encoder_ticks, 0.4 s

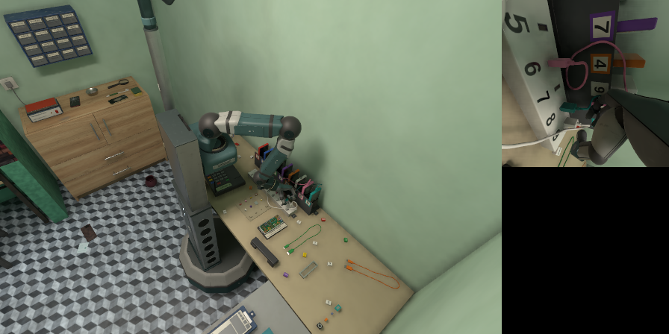R joints 40 78 126 -81 -61, 358 -283 71, 5 -73 -68, 100 6 0, 13, tips 17 28 107, 17 70 108, 6 43 75. Torso joints 806. Base. Camera -287 -880 1249, 37 58 -73, 85 -52 1
2508,2937,3480,1123,1358,13,17,28,107,17,70,108,6,43,75,806,0,0,2048

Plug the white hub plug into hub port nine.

2509,2937,3479,1124,1358,12,17,28,107,17,67,108,6,43,75,806,0,0,2048
